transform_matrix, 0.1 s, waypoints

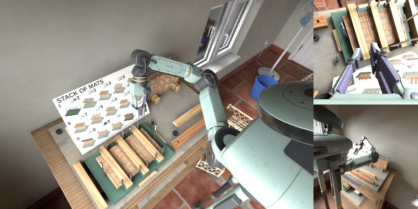R 596 152 200, -39 28 -88, 28 94 18, 21. Base. Camera 188 499 891, 44 -49 -76, -65 -75 11
matrix: -0.877 0.282 -0.388 0.596 0.178 0.943 0.282 0.152 0.445 0.179 -0.877 0.200; gripper: 0.021
base: 0.000 0.000 0.000

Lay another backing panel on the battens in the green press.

matrix: -0.878 0.281 -0.389 0.595 0.180 0.944 0.276 0.151 0.444 0.172 -0.879 0.200
base: 0.001 -0.004 -0.006
